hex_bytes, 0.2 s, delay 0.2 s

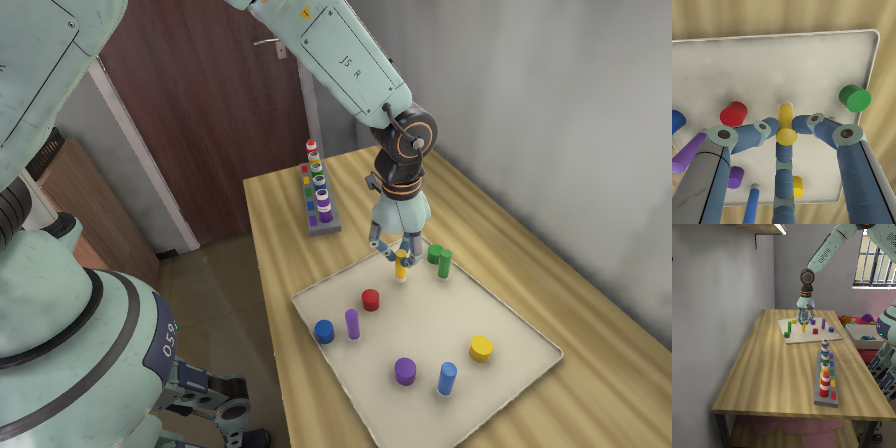R 68 463 428, 0 100 1, 100 0 -4, 15, tips 0 -14 146, 16 9 146, -14 8 146. Base. Camera 551, -7 66 75, 99 11 0

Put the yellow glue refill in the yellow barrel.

9FD6F8741800800800FEF800800800800800800800800800800800800
